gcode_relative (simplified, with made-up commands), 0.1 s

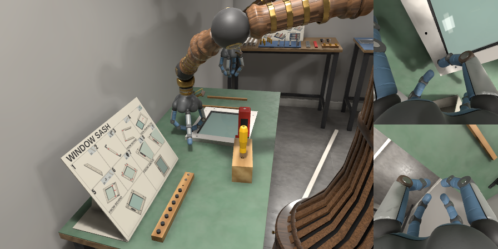R 600 -594 104, 0 0 -100, 98 -20 0, 44, tips 0 -32 179, 32 0 179, 0 31 179, -31 0 179. L 734 38 32, 0 0 -100, -96 -27 0, 22, tips 0 22 167, 146 0 157, 0 -20 163, -146 0 157. Base. Camera 442 1147 653, 23 -86 -46, -97 -23 -6

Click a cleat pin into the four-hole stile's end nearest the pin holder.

T1 G91 G1 X-0.3 Y0.0 Z0.2 A0.0 B0.0 C0.0 S43.6
T2 G91 G1 X-2.5 Y-0.7 Z-3.1 A0.0 B0.0 C0.0 S27.4
T2 M100 (thumb) 0.0 0.2 -1.1
